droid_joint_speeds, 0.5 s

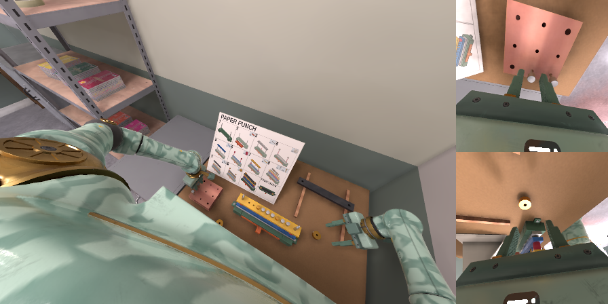R joints 27 22 -24 54 92 -108 -84, 399 -251 111, -25 43 -87, -87 -50 0, 55. L joints 39 57 -92 91 70 -56 -27, 294 355 74, -1 0 -100, -100 -1 1, 33. Torso joints 619. Base. Camera 77 40 789, 53 33 -78, 53 -85 0

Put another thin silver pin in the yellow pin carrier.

[0.00, 0.00, 0.00, 0.00, 0.00, 0.00, 0.00, 0.50, 0.00, 0.00, 0.00, 0.00, 0.01, 0.00, 0.00, 0.92, 0.000, 0.000, 0.000, 0.000]
